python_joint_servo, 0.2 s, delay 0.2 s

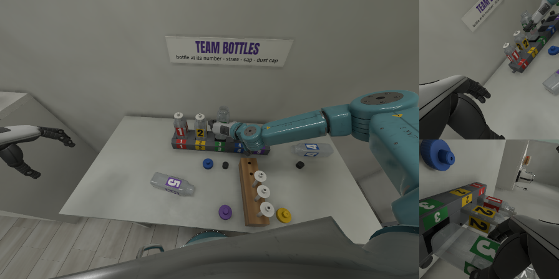R joints 84 42 -117 106 -18 -42 38, 572 -149 156, 85 -23 -48, 26 97 -1, 50, tips 16 10 124, 21 76 125, 4 76 126. L joints 113 96 -103 125 88 -57 5, 397 373 293, 0 0 -100, -90 43 0, 85, tips 15 3 124, 21 -97 125, 4 -97 125. Torso joints 353. Base. Camera 127 -14 622, 61 -11 -78, -18 -98 0
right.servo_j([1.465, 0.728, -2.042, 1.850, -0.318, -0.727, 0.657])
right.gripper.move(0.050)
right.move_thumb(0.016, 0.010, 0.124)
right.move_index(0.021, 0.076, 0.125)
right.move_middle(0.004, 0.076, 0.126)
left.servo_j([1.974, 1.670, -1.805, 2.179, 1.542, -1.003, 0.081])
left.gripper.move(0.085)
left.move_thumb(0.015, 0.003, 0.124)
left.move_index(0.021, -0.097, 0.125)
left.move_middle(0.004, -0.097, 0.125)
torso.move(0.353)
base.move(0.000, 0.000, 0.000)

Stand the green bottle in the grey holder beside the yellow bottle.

right.servo_j([1.410, 0.699, -2.031, 1.783, -0.353, -0.700, 0.671])
right.gripper.move(0.035)
right.move_thumb(0.017, 0.036, 0.120)
right.move_index(0.021, 0.060, 0.122)
right.move_middle(0.004, 0.065, 0.122)
left.servo_j([1.974, 1.670, -1.805, 2.178, 1.542, -1.003, 0.080])
left.move_thumb(0.015, 0.003, 0.125)
